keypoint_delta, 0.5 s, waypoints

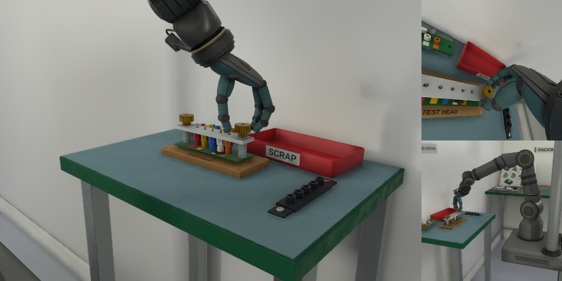R 49 132 562, -1 100 -1, 96 2 27, 33, tips 13 16 105, 20 62 106, 6 62 106. Base. Camera 206, 0 27 96, 100 0 0

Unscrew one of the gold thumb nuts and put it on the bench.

R501499500510501554495499450t500499500i500501500m500500500 B500500500
